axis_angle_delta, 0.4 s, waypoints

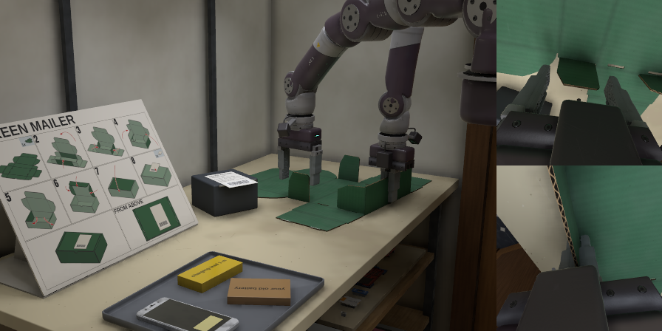R 395 -110 21, 0 0 -100, 100 1 0, 7. L 573 14 63, 0 0 -100, -100 -1 0, 80. Base. Camera -277 1191 455, 63 -74 -24, -76 -65 0

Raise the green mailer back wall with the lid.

right position: -0.1 -0.1 -1.1; rotation: -0.09 0.93 0.37 0.5; gripper: 0.0
left position: 0.0 -0.1 -1.8; rotation: 0.52 0.50 -0.69 0.7
base: 0.0 0.0 0.0
